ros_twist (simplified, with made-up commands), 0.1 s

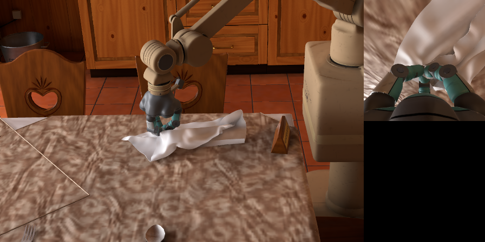R 617 413 811, 4 -8 -100, -53 84 -9, 3, tips 0 -12 114, 10 6 113, -10 6 113. Camera 424 1849 1603, 8 -88 -47, -100 -7 -5

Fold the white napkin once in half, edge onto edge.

twist: {linear: {x: 0.000, y: 0.000, z: 0.000}, angular: {x: 0.00, y: 0.00, z: 0.00}}
gripper: {position: 0.000}
thumb: {thumb_x: 0.000, thumb_y: -0.020, thumb_z: 0.013}
index: {index_x: 0.019, index_y: 0.009, index_z: 0.024}
middle: {middle_x: -0.019, middle_y: 0.010, middle_z: 0.024}
